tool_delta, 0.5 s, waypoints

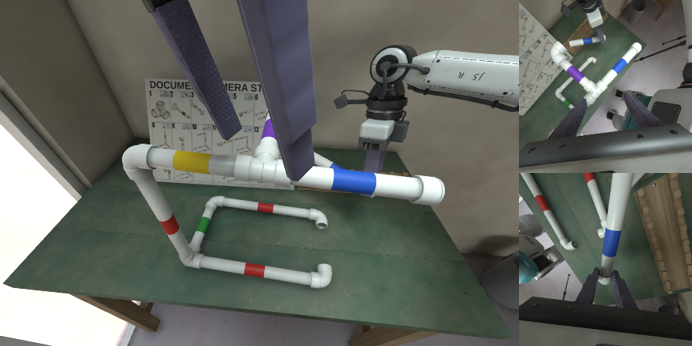R 263 363 329, 9 96 -28, 64 16 75, 32. L -1 110 159, 28 96 8, 65 -12 -75, 88. Base. Head -10 44. Camera 535, 0 69 72, 100 0 0

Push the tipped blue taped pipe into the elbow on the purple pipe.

R579448384533517547490 L495498520517483445500 B500500500
